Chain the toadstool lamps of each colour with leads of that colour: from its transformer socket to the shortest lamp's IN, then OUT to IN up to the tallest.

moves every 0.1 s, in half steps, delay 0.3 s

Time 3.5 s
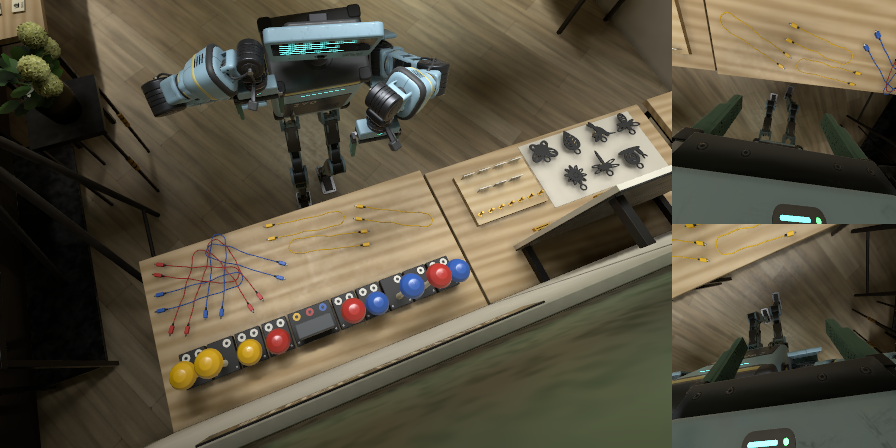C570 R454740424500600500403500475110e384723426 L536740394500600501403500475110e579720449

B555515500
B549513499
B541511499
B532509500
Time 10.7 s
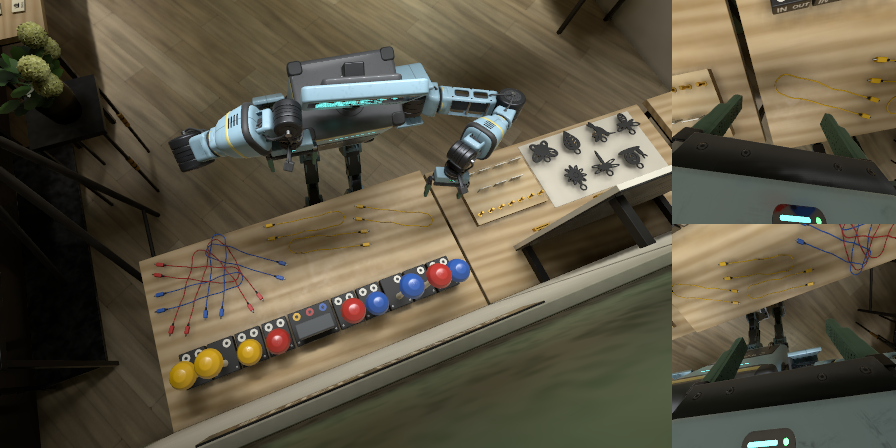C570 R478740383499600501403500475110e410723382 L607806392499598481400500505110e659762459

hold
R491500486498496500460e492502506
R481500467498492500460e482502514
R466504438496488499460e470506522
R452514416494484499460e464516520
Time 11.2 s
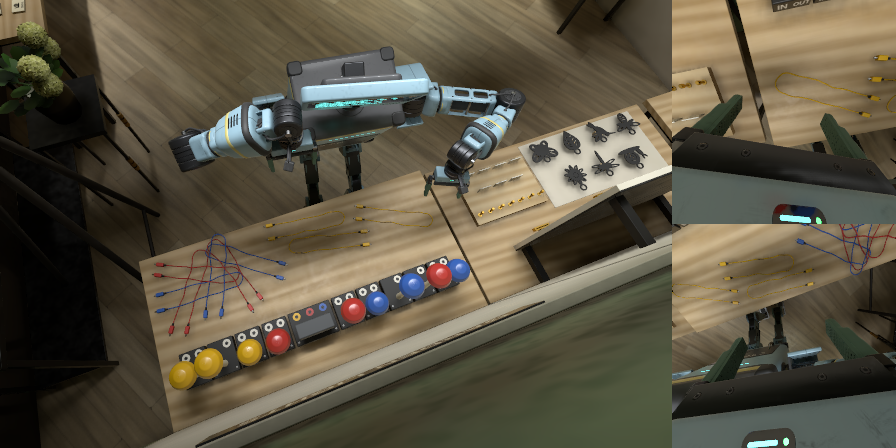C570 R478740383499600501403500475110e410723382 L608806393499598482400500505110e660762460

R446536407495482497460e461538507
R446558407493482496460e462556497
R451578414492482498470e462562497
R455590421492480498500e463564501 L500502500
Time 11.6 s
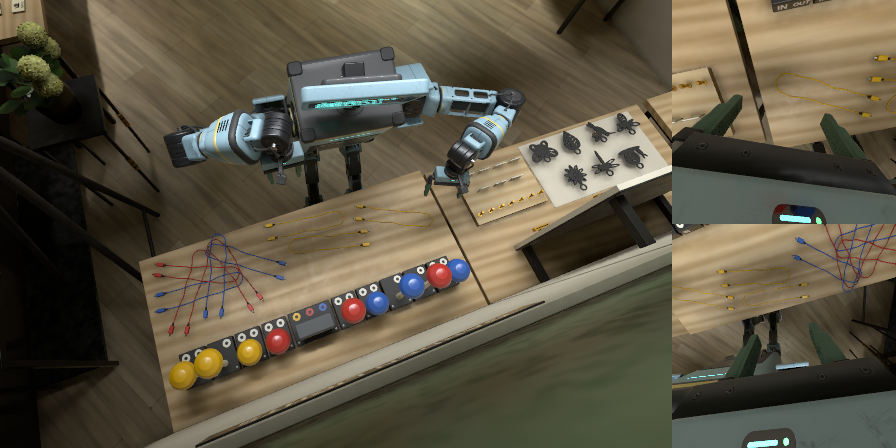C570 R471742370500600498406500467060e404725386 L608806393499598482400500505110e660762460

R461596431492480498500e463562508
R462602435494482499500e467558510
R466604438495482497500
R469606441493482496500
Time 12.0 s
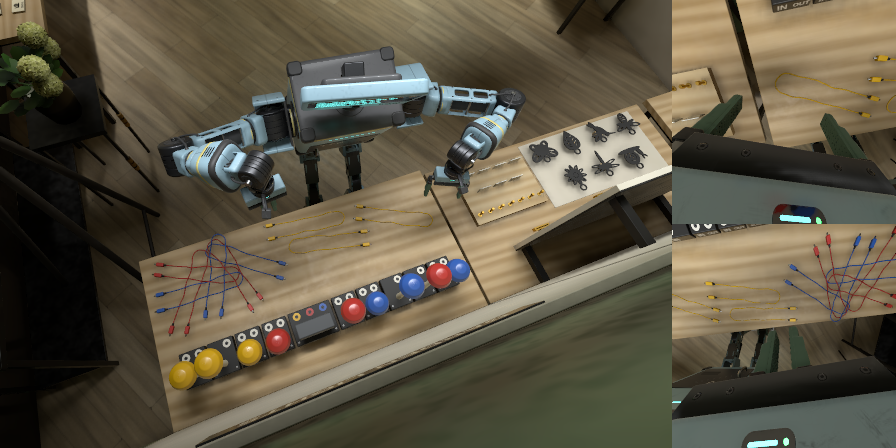C570 R460758351504600494411500454016e396738385 L608806393499598482400500505110e660762460

R468608443493482496500
R471604448493482496500
R475590457495482497500
R482574465495484497500
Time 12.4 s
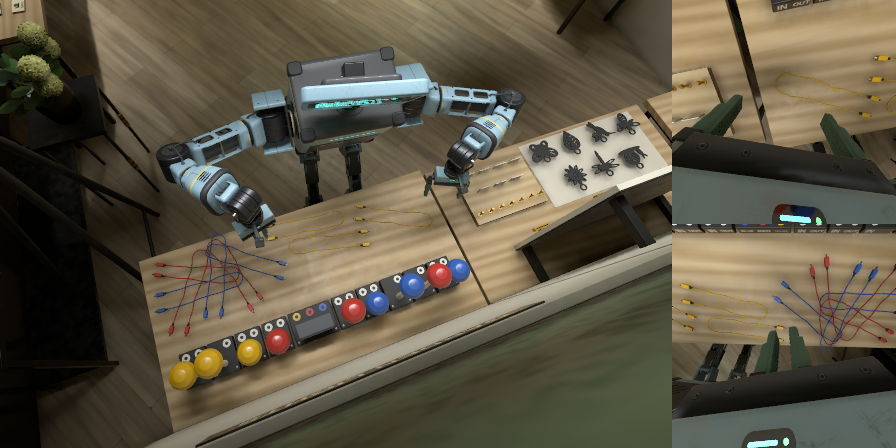C570 R452781337507599490419500441016e389750387 L608806393499598482400500505110e660762460

R487550476497490497500
R493530486499496498500
R498516493
R499506498
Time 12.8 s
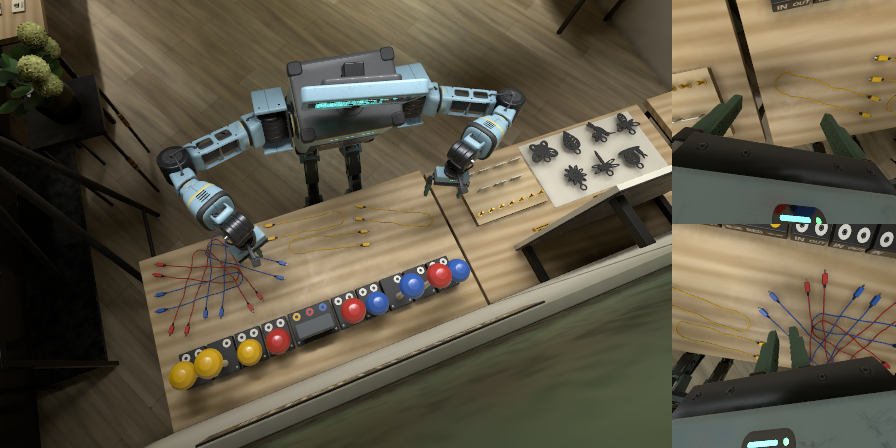C570 R447801327511599488428500431016e386758389 L608806393499598482400500505110e660762460

hold
R500500500
hold
hold
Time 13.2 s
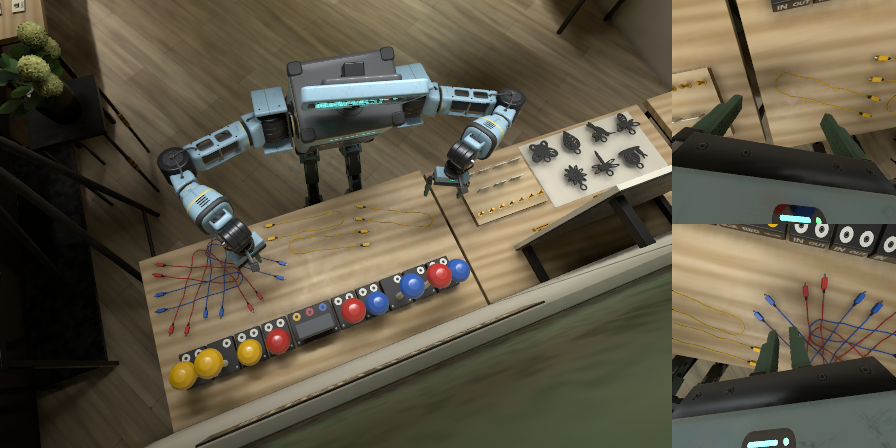C570 R445806325513598487429500429016e386760389 L608806393499598482400500505110e660762460

R487500495503494503520e504494499
R468500488506486508500e505492495
R439500479513476515500e509492490
R416502472517466523500e515494481
R401500466517462525500e517492479
R397502465516462527500e520490476
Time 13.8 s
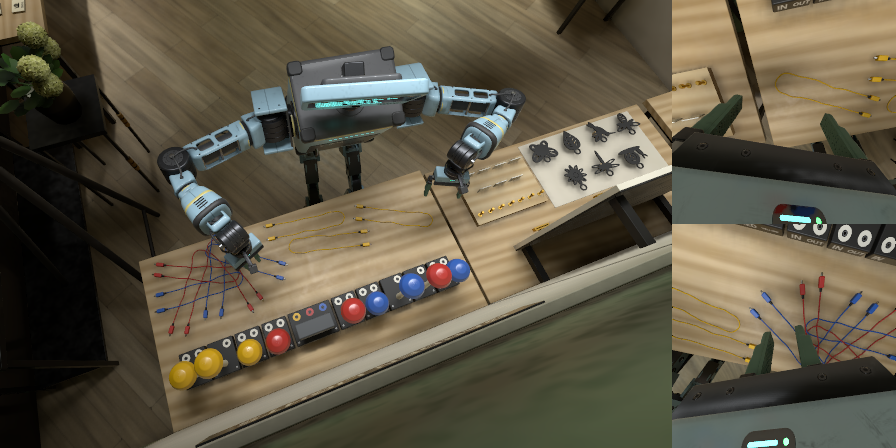C570 R442805324510599490433500426036e387759389 L608806393499598482400500505110e659762460

R394502462513462530500e520492478
R394506462511462531500e519492480
R392514462509462533500
R396520463507462532500
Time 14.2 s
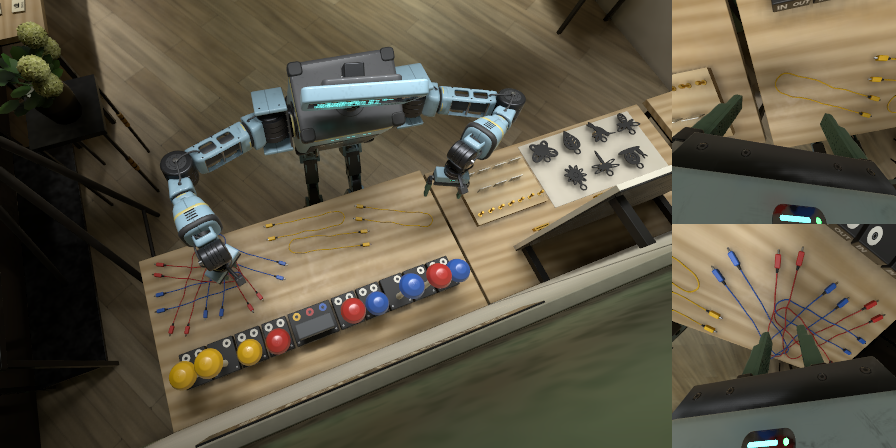C570 R421806317493600504455500411036e390757384 L608806393499598482400500505110e660762460

R402536464505460532500
R408550465502460533500
R415566469498462534500
R427580472496462532500
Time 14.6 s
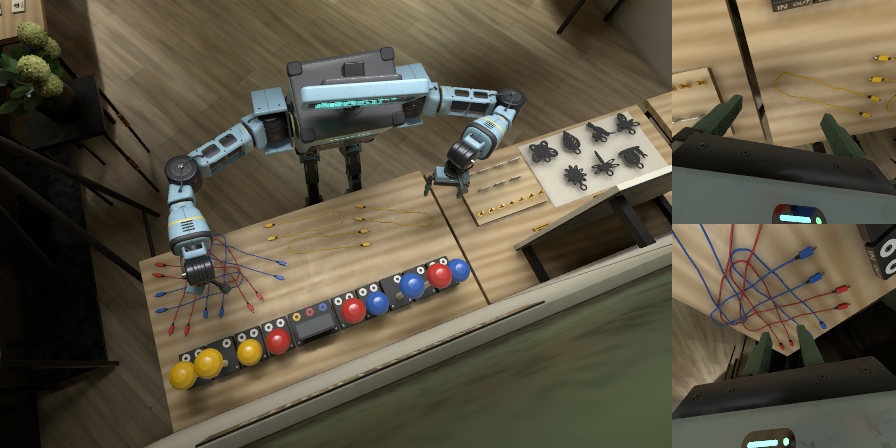C570 R398808309469595506483500402036e394757380 L608806393499598482400500505110e660762460

R436590476494460532500e490528506
R445592479492460533500
R457580481491464529500
R467566484490468522500
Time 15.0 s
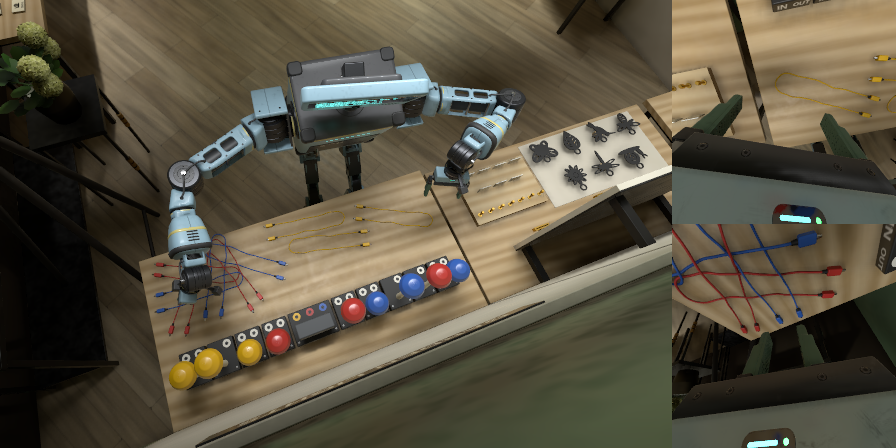C570 R380822302447585494512500401036e393762380 L608806393499598482400500505110e660762460

R478546489492478515500
R487528495494490507500
R493514496497496503500
R496508499
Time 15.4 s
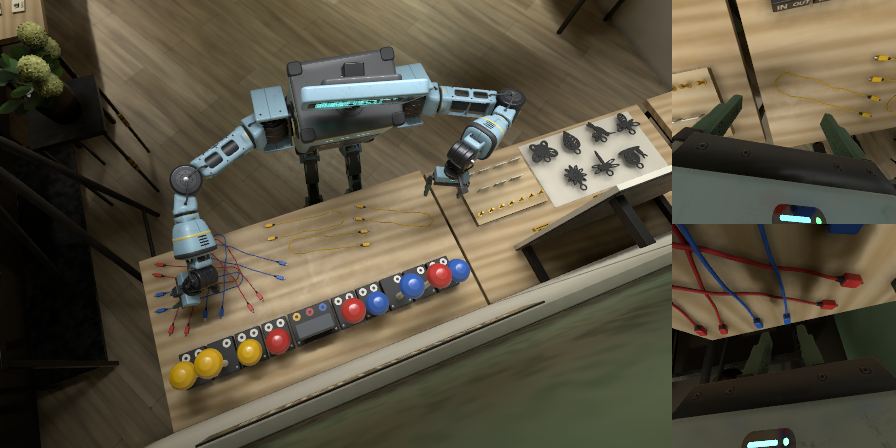C570 R370839297435571474538501408036e392769382 L608806393499598482400500505110e660762460

hold
hold
hold
hold
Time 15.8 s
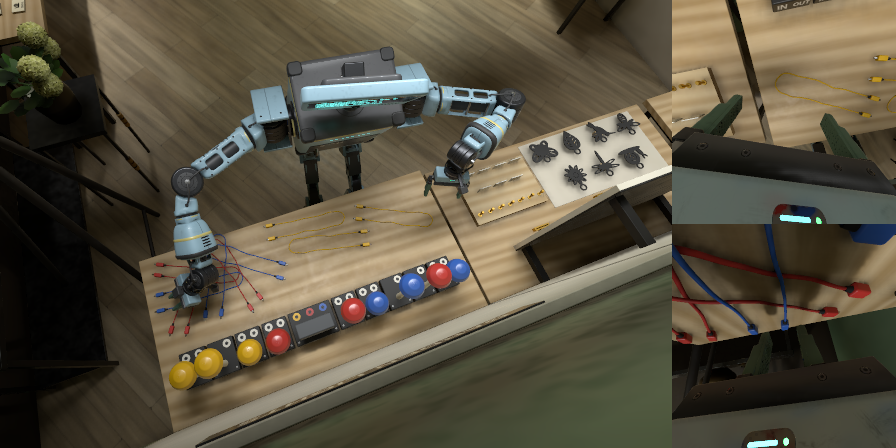C570 R368843297434568469542500409036e392770382 L608806393499598482400500505110e660762460

hold
R474504488500512500492
R450510476500524500500
R451516474500526500500
R460518478500520500500
R468522486500512500500
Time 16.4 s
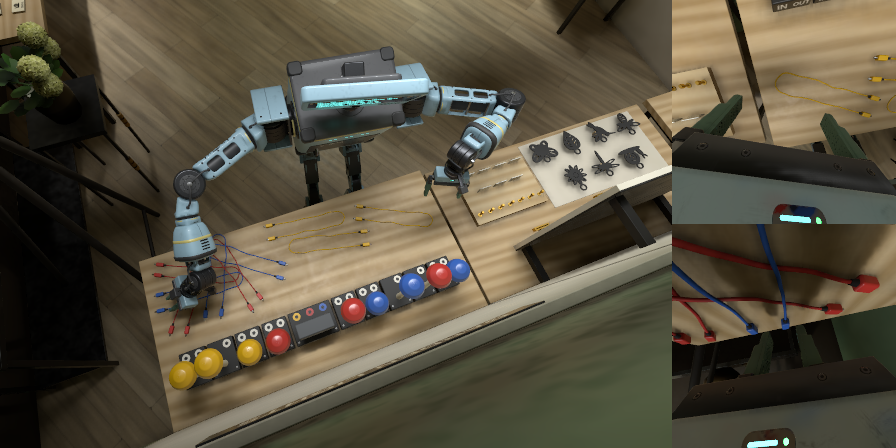C570 R363844295432568473537500407028e393771380 L608806393499598482400500505110e660762460

R477526494
R484522496
R490518498
R497512497
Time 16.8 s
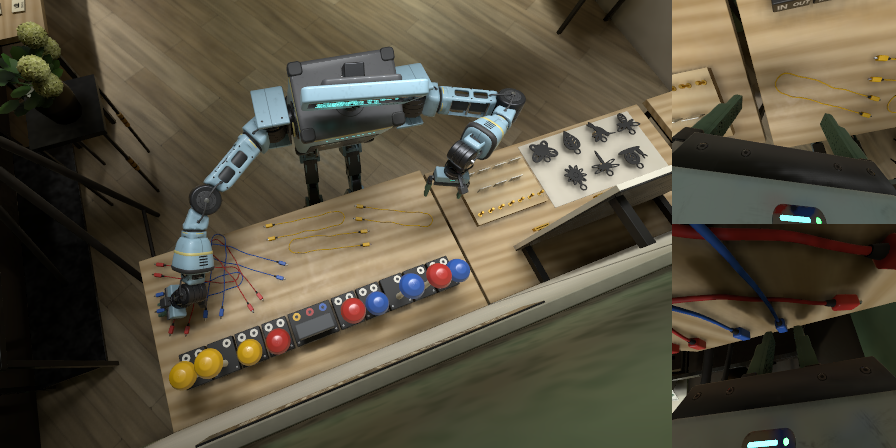C570 R355849291429568482524500403028e404778371 L608806393499598482400500505110e660762460

R500508500
R500510500
hold
hold
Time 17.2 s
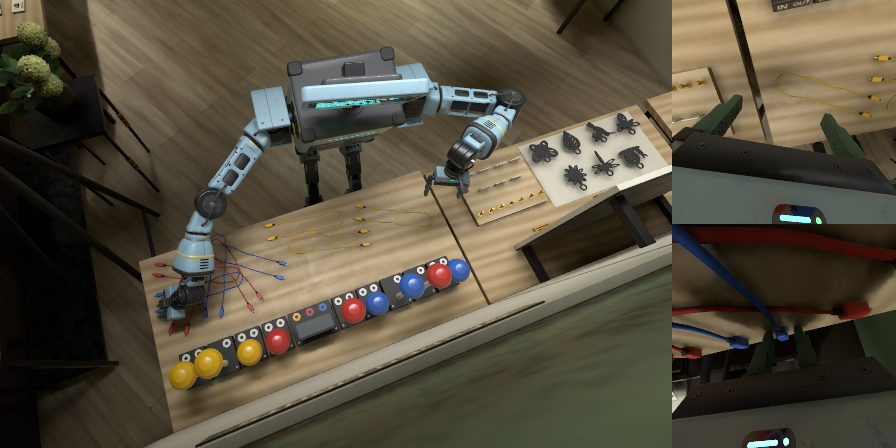C570 R354852291429568482525500403028e408782369 L608806393499598482400500505110e660762460

R502504500
R503500503500500498472
hold
R504498501
hold
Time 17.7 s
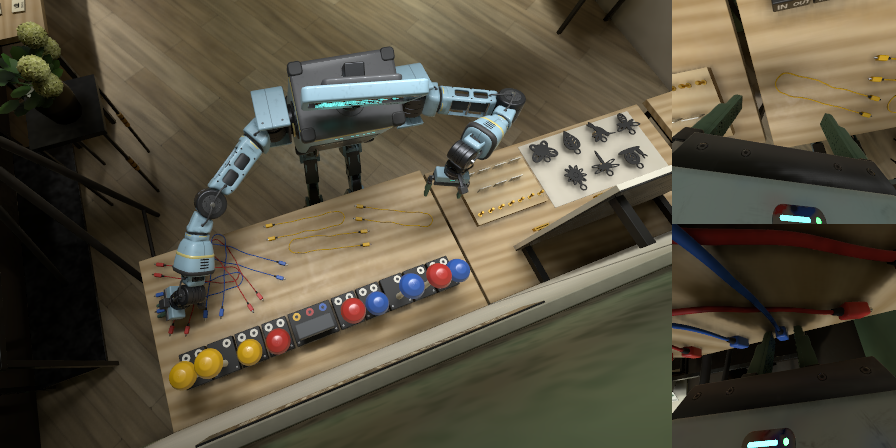C570 R354852291429568482525500403027e407782369 L608806393499598482400500505110e660762460

R500496500
R500484500
R504462501e482466508
R511426507500502498500e467442519
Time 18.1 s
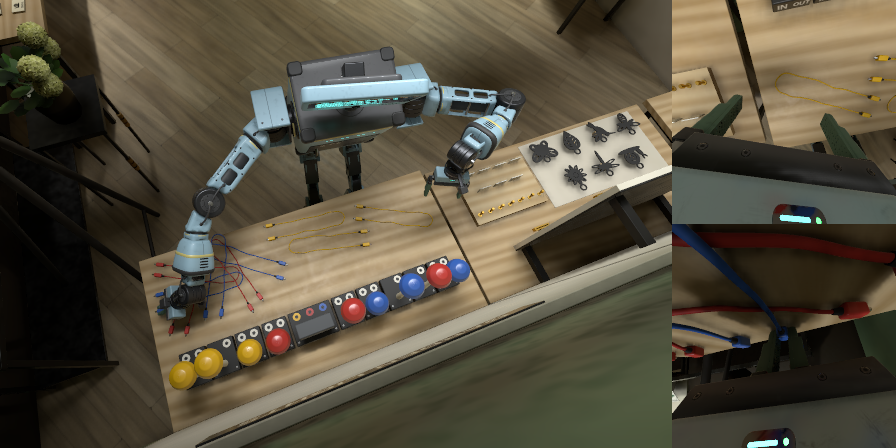C570 R354851291429568482525500403013e406782370 L608806393499598482400500505110e660762460

R517398514501506494500e458436529
R527384523503510488500e461432534
R536382529504512484500
R543380533503518480500
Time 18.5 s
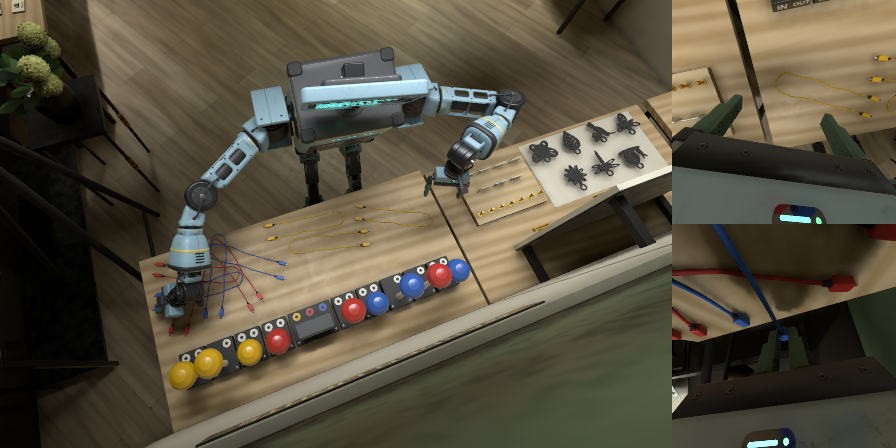C570 R356839292430569483524500403013e402774372 L608806393499598482400500505110e660762460

R549382536504524474500
R553384537504528468500
R554388540503532462500
R550392539500534459500
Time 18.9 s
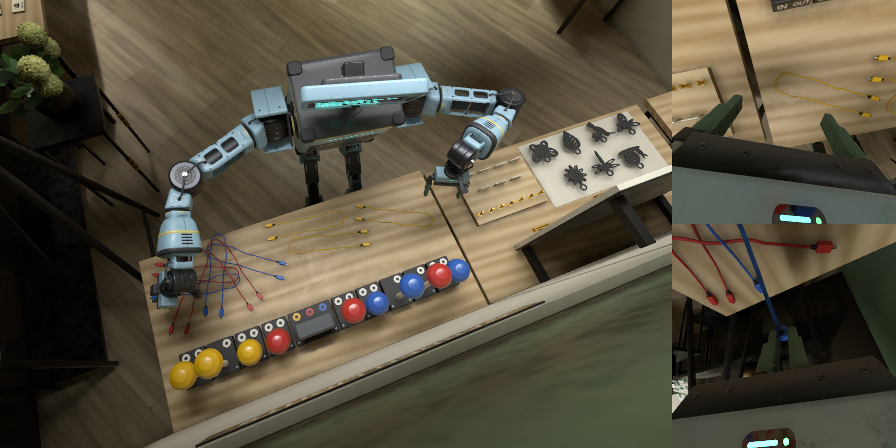C570 R364813298438578491512499401013e394761380 L608806393499598482400500505110e659762460

R547402536498534458500e510456502
R544408531495536460500
R539412526491536459500
R533420524489534460500
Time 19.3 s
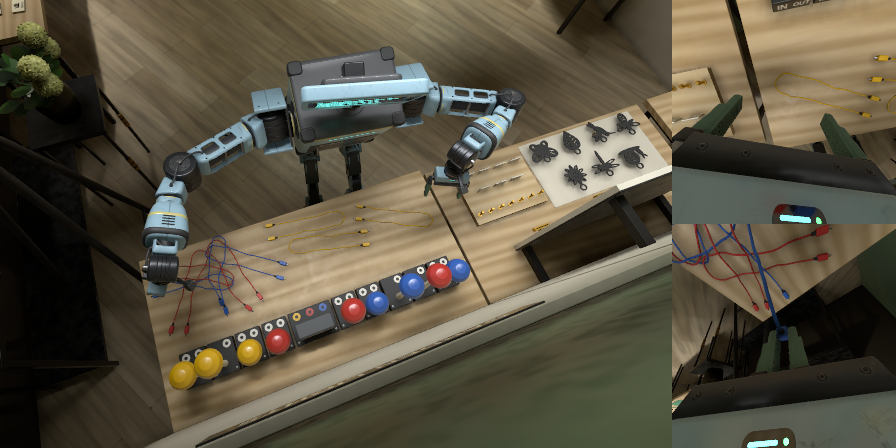C570 R375789307462592503488499401013e394753381 L608806393499598482400500505110e659762460

R530422522487534462500
R526424519482536463500
R523426516480534464500e485480527
R520428513478534464500e480484530
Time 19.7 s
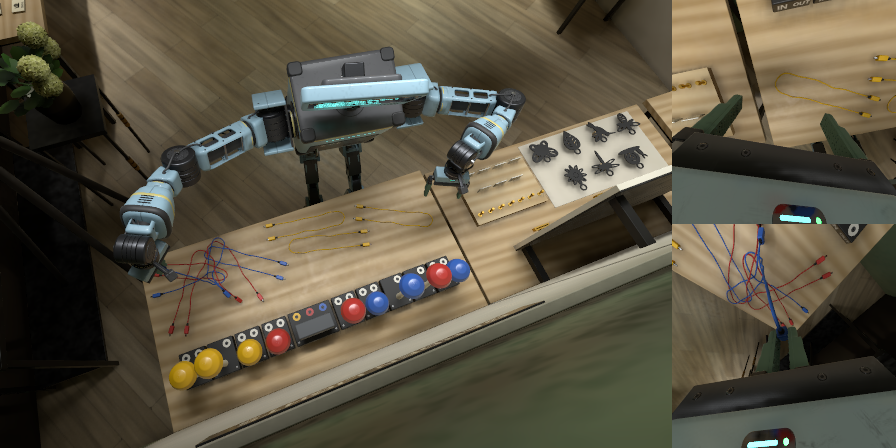C570 R383770313493600503462499407013e395745382 L608806393499598482400500505110e660762460

R516428510477534466500e480494532
R514430510475534469500e473504535
R513430507472534471500e471512534
R511428507470534472500e472518530
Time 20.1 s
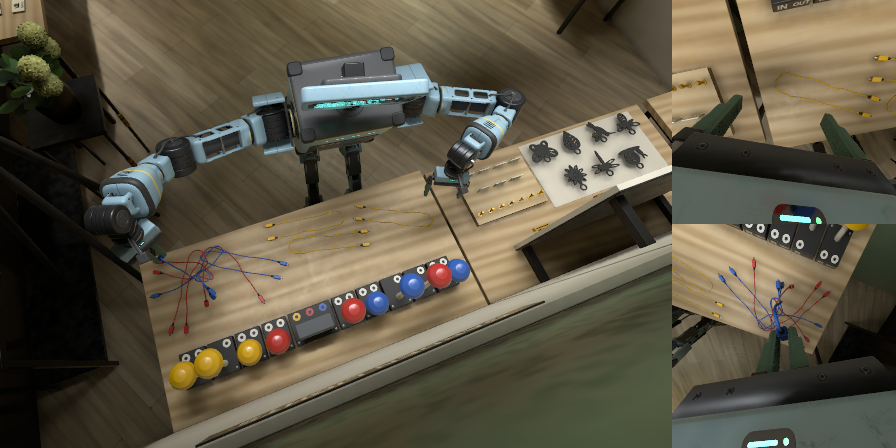C570 R388753316519597485438500421013e392741388 L608806393499598482400500505110e660762460

R509424506467536474500e475526527
R505422503464536477500e478526523 L500500500
R503418503464534479500e483522519
R503410503465534483500e492512508
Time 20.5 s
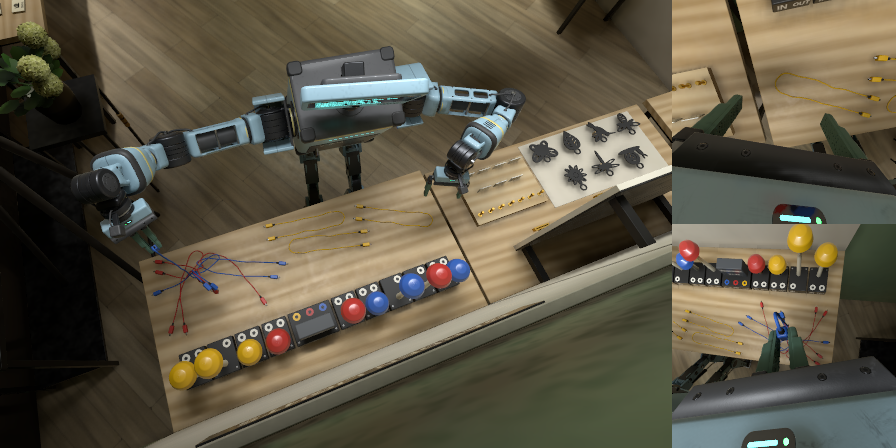C570 R391738317531585458420500440013e386744395 L608806393499598482400500505110e660762460

R502406500466532486500e500504502
R502408500472526489500e508488494
R500418500479518493500e513476487
R500440500488510497500e516476485
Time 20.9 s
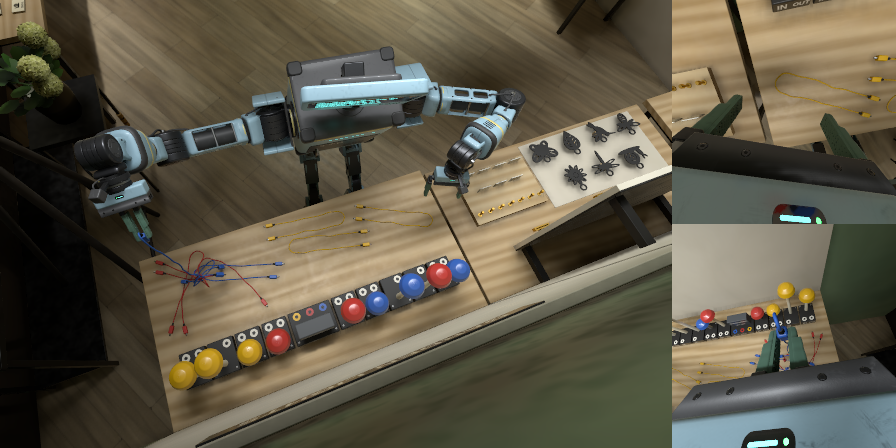C570 R392719318527565429407499464013e383748399 L607806393499598482400500505110e660762460

R500466500496504499500e513480491
R500486500498502500500e508494492
Re503502495
hold
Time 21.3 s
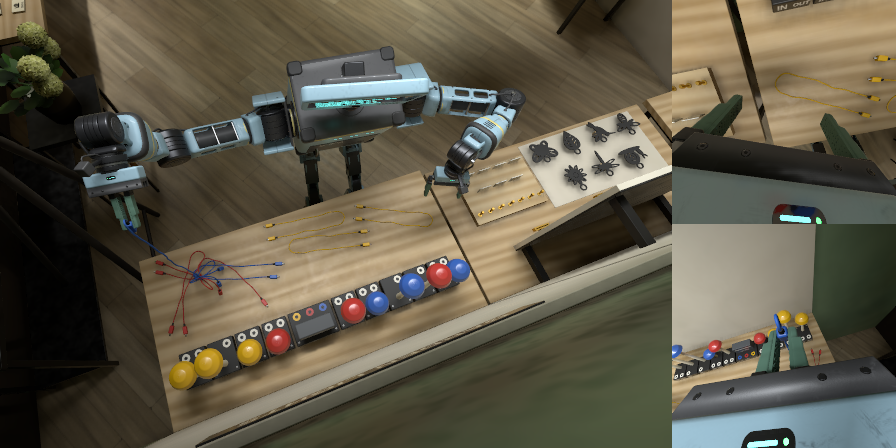C570 R392703318521555419403500475013e385744396 L608806393499598482400500505110e660762460

hold
hold
hold
hold
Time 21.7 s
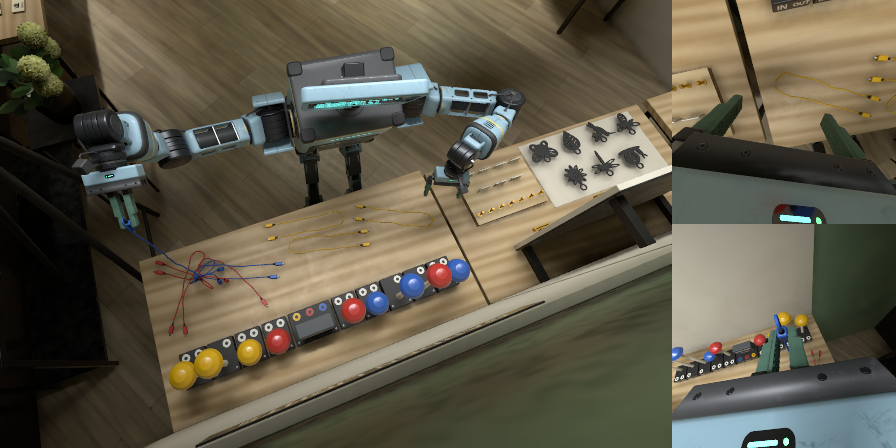C570 R392702318521554418403500475013e386743395 L607806393499598482400500505110e660762460

hold
R499490498498500508500
R499480496498502516500
R502466492495504528500
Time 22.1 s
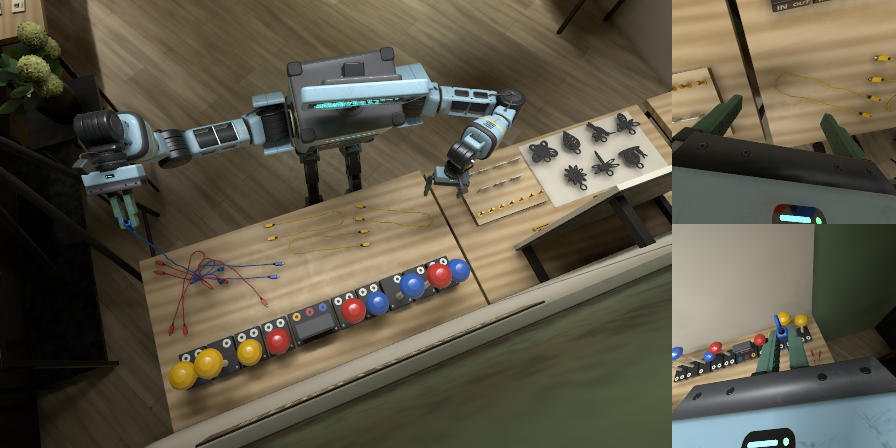C570 R392702318521554418403500475013e386743395 L607806393499598482400500505110e660762460

R500452490495504540500
R500442490493506546500
R499440487493508548500
R499438487493506548500
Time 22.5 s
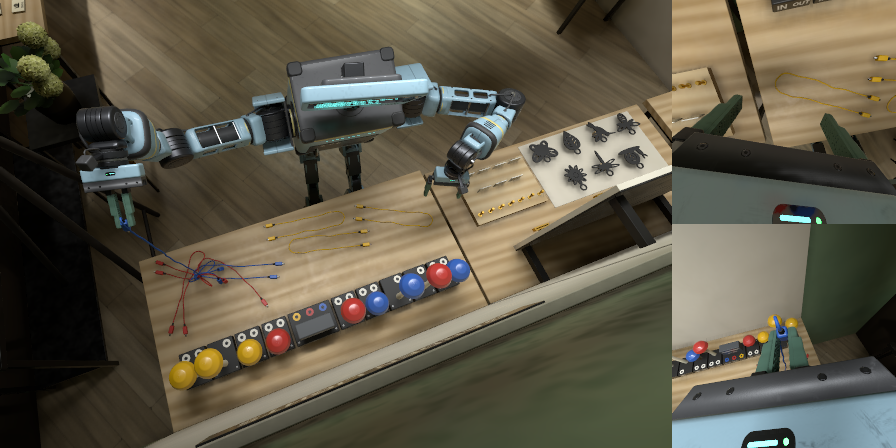C570 R392697317511554417404483477013e389739393 L607806393499598482400500505110e660762460

R499438487493506548500e538468480
R500438490491506547500e539474476
R501440488493506548500e535476484
R499438487492506550500e534476486
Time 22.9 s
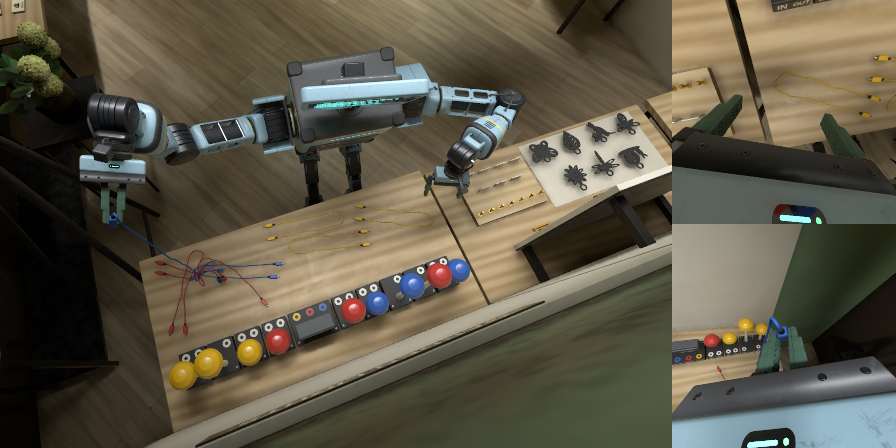C570 R392683314488550414416449482013e397729391 L608806393499598482400500505110e660762460

R500434490490506549500e533480483
R501436488491506547500e533484483
R503434488493508548500e534484486
R503438488493508548500e531488483
